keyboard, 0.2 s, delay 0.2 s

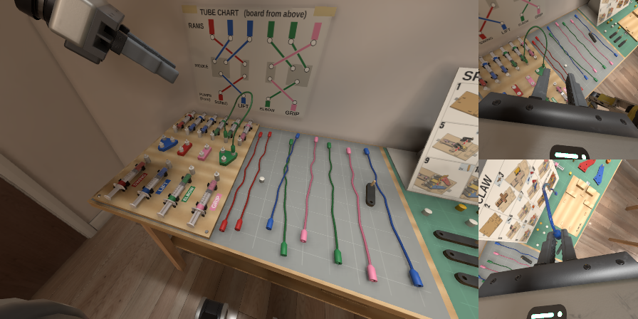R 550 -15 168, 41 91 -8, 37 -24 -90, 12. L -117 86 308, 68 67 29, 38 1 -92, 30. Base. Head 13 43. Camera 379, 0 68 73, 100 0 0

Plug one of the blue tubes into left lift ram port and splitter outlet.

R> a32 w2 k3 q14 j5 x12 L> d6 f2 s1 z5
